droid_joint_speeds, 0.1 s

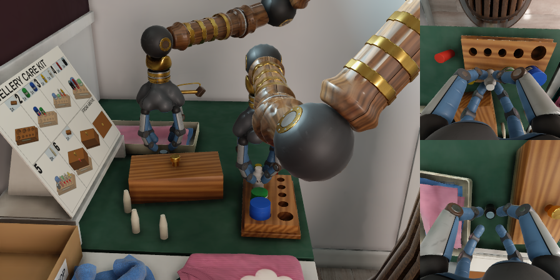R joints 45 51 -90 87 51 -88 -11, 686 -209 78, 0 0 -100, 61 80 0, 47, tips 0 -33 179, 33 0 179, 0 33 179, -33 0 178. L joints 31 47 -108 113 44 -93 43, 425 -40 75, 0 0 -100, -71 71 0, 22, tips 0 21 178, 21 1 179, 0 -20 179, -21 1 179. Torso joints 504. Base. Camera 491 952 652, 5 -90 -44, -100 -5 -1

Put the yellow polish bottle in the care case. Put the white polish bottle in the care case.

[0.00, 0.00, 0.00, 0.00, 0.00, 0.00, 0.00, 0.76, 0.000, 0.000, 0.000, 0.000, 0.000, 0.000, 0.000, 0.000, 0.000, 0.000, 0.000, 0.000, 0.00, -0.02, -0.02, -0.03, -0.02, 0.03, -0.01, 0.96, 0.000, 0.000, 0.000, 0.000, 0.000, 0.000, 0.000, 0.000, 0.000, 0.000, 0.000, 0.000, 0.000, 0.000, 0.000, 0.00]
